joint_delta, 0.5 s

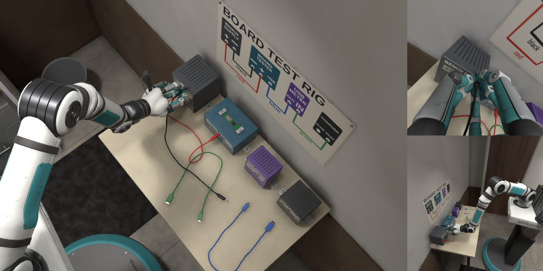R joints -40 65 98 38 -52 96, 666 344 148, 91 13 -41, 1 -96 -28, 6, tips 0 -12 145, 15 -5 145, 8 9 146, -5 7 144, -9 -4 145. Torso joints 842. Base. Camera 385 -273 1369, 20 33 -92, 85 -53 -1

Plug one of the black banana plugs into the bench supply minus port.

R478585479493426546494t500508495i486505492m490489491r507490493l514505492 B500500500
